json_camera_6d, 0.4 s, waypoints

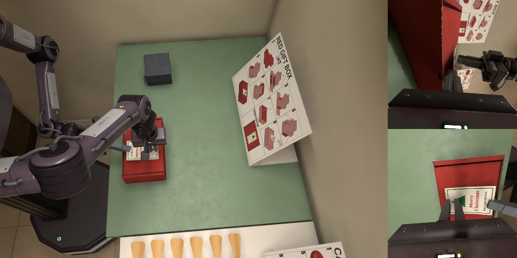R -147 70 1039, 1 45 89, -100 9 -3, 9. L -243 73 1048, 96 26 10, 21 -46 -86, 0. Base. Camera 1055, 0 -45 -89
{"right": {"position": [-0.147, 0.070, 1.039], "rotation": [0.094, 0.888, -0.450, -0.995, 0.089, -0.034], "gripper": 0.009}, "left": {"position": [-0.243, 0.073, 1.048], "rotation": [0.177, -0.852, 0.493, 0.210, -0.456, -0.865], "gripper": 0.000}, "base": [0.000, 0.000, 0.000]}

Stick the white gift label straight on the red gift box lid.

{"right": {"position": [-0.148, 0.072, 1.043], "rotation": [0.094, 0.888, -0.449, -0.995, 0.088, -0.034], "gripper": 0.009}, "left": {"position": [-0.243, 0.073, 1.047], "rotation": [0.177, -0.852, 0.493, 0.210, -0.456, -0.865], "gripper": 0.000}, "base": [0.000, 0.000, 0.000]}
